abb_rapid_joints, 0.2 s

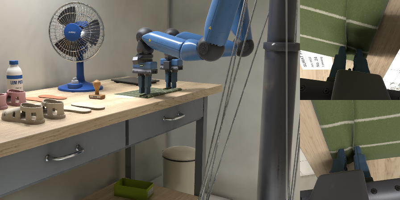R joints 2 -19 123 0 -104 -63, 314 -222 877, 0 0 -100, 87 -48 0, 18. L joints -37 11 92 0 -103 -82, 418 -36 877, 0 0 -100, -87 49 0, 18. Torso joints 751. Base. Camera 260 1596 1124, 8 -98 -17, -100 -8 1
T_ROB_R: MoveAbsJ [1.7,-18.9,122.7,0.1,-104.0,-62.6], vmax, fine, tool0;
T_ROB_R: g_MoveTo 18.2;
T_ROB_L: MoveAbsJ [-36.7,10.6,92.3,-0.2,-102.8,-82.4], vmax, fine, tool0;
T_ROB_L: g_MoveTo 18.4;
Set_torso [751.5];
Set_base [0.0,0.0,0.0];

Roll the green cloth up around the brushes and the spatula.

T_ROB_R: MoveAbsJ [1.8,-18.5,122.5,0.1,-104.2,-62.9], vmax, fine, tool0;
T_ROB_L: MoveAbsJ [-36.7,10.9,92.0,-0.2,-102.8,-82.5], vmax, fine, tool0;
Set_base [0.2,-0.1,0.0];
